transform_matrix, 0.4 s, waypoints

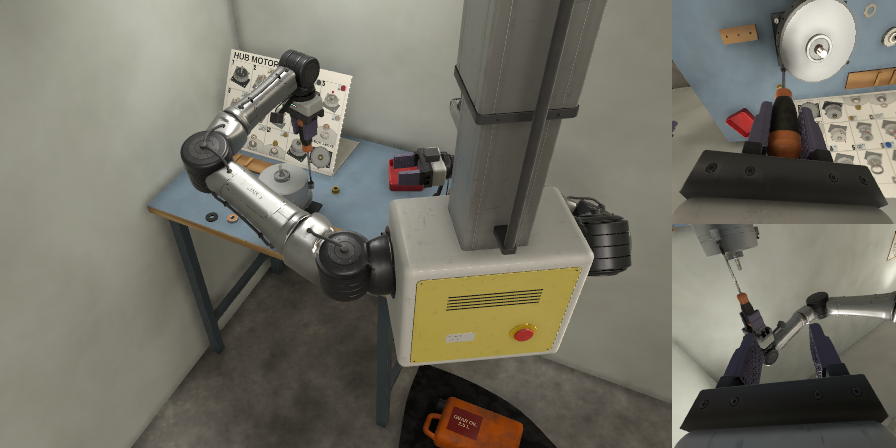R 452 63 1008, -3 100 0, -100 -3 0, 56. L 560 291 1073, 0 0 -100, 76 65 0, 29. Base. Camera -668 272 1922, 72 -3 -69, -8 -100 -4
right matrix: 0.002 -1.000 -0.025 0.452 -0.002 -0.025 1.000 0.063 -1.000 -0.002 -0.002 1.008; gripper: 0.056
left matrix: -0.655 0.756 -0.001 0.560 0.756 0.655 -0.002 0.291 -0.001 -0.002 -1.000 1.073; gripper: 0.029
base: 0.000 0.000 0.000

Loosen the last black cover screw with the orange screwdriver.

right matrix: -0.003 -1.000 -0.026 0.452 -0.006 -0.026 1.000 0.063 -1.000 0.003 -0.006 1.008
left matrix: 0.267 0.964 0.004 0.564 0.964 -0.267 0.002 0.291 0.003 0.003 -1.000 1.073; gripper: 0.023
base: 0.000 0.000 0.001
